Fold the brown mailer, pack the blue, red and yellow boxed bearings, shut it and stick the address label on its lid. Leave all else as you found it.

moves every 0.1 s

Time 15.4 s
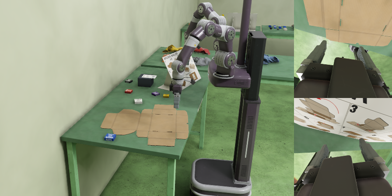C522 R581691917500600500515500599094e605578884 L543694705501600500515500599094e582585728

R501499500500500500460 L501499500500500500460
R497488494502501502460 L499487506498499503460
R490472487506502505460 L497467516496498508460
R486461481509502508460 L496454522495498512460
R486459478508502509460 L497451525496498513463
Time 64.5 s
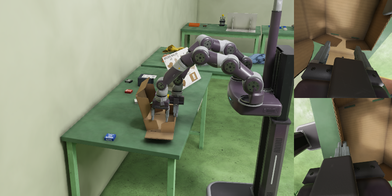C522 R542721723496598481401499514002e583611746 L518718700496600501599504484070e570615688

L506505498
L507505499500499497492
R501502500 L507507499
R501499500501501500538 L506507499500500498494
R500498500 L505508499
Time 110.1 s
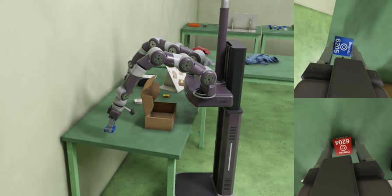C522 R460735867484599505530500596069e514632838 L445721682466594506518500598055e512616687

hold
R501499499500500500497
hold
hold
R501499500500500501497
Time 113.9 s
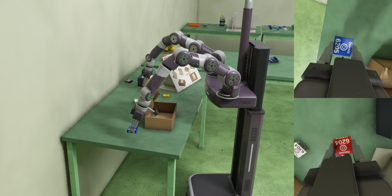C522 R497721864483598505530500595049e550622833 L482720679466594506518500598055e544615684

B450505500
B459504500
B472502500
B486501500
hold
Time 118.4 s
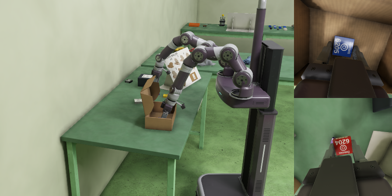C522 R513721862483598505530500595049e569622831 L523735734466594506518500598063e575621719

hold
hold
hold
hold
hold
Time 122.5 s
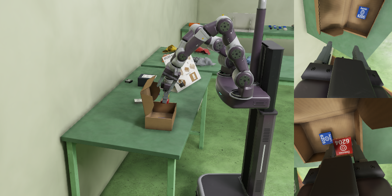C522 R527708753483598503518500598049e577598769 L523671709458590508589543485063e601576700

hold
hold
hold
hold
R502498501
L501499501
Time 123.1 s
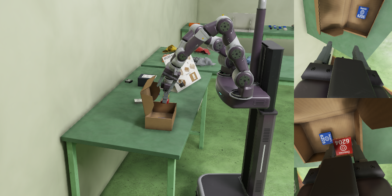C522 R527708754483598503518500598049e577598769 L523671709458591508589543484063e601576700

hold
R501499501
hold
L502499501
R500506500
R498521499
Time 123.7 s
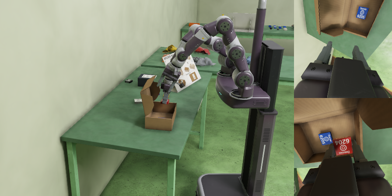C522 R527710754483598503518500598049e576599768 L523671709458590508589543484063e601576700

R497531499
R499534499
R501534500
R502534500
R502529501
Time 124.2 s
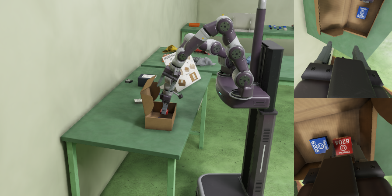C522 R526729753483598503518500598049e569612765 L523671709458590508589543484063e601576700

R502519501
R501510500
R501505500
R501502501500500500510
R501500501500501500509
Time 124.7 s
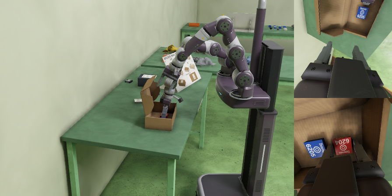C522 R526734753483598503518500598060e567617764 L523671709458591508589543484063e601576700

hold
R501500500500500500500
hold
hold
hold
R501483501
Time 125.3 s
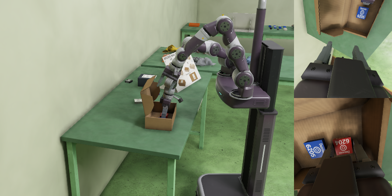C522 R526734753483598503519500598058e567617764 L523671709458591508589542484063e601576700

R501468501
R501461500
R500461500
R500462500
R502465504
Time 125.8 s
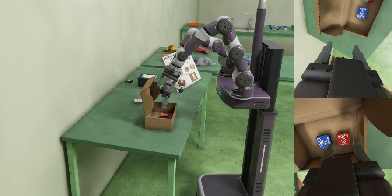C522 R526715753483598503519500598058e573603767 L523671709458591508589542484063e601576700

R508479521
R516495541
R519503551500499500500
R519504552
R519504552
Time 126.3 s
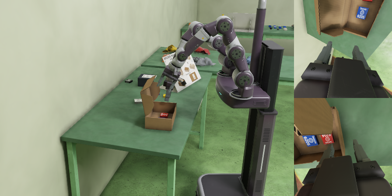C522 R533712773483598502518501598058e577595780 L523671709458591508589542484063e601576700

R519503552
R516503553501499500500
R512504554
R506504555
R500504556
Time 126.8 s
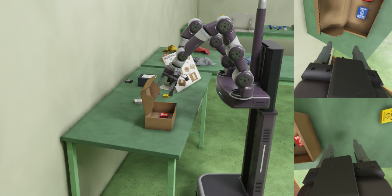C522 R540714802483598502517501599058e577594798 L523671709458590508589543484063e601576700

R496504556501499500500
R493504556
R492504555
R492504554
R491504555501500500500
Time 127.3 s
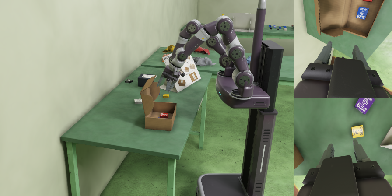C522 R536716828483598502515501599058e577600817 L523671709458590508589543484063e601576700

R491504551501499500500
R495503532
hold
hold
hold
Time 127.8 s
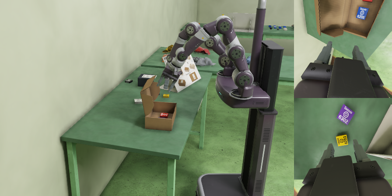C522 R533718845483599502515500599058e577604825 L523671710458591508589542484063e601576700

hold
hold
R500499499
hold
hold
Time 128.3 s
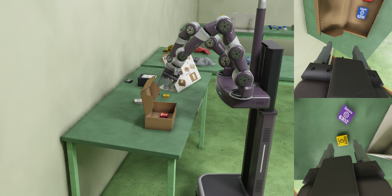C522 R533718845483599503515500599058e577604825 L523671710458591508589542484063e601576700

hold
R502511498500500500503
R502522497
R502527496
R502526497
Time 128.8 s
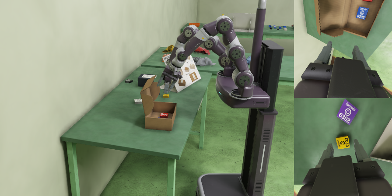C522 R533727844483599502515500599061e574610826 L523671710458591508589542484063e601576700

R502522498500499500500
R502518498
R502512499
R501507500501500501500
hold
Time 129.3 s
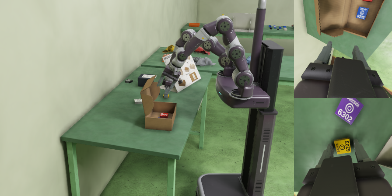C522 R533735844483599502514500599061e571617827 L523671710458591508589542484063e601576700

R501500499
hold
R501499499500500500497
hold
R501499499500500500497
hold
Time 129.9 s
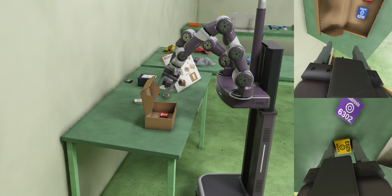C522 R533735844483598503514500599055e571617827 L523671710458591508589542484063e601576700

R501499499500500500497
hold
R501499499500500500497
hold
R501498500500500500497
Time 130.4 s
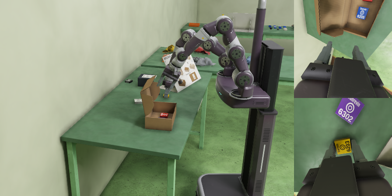C522 R533735843483599502514500599049e571617827 L523671710458591508589542484063e601576700

hold
R501499499500500500497
hold
R501499499500500501497
hold
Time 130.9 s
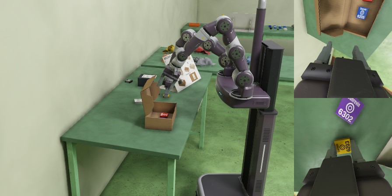C522 R533735843483598502514500599042e571617827 L523671710458591508589542484063e601576700

R501499500500500500497
hold
hold
hold
R501490499 L501499482500496500500
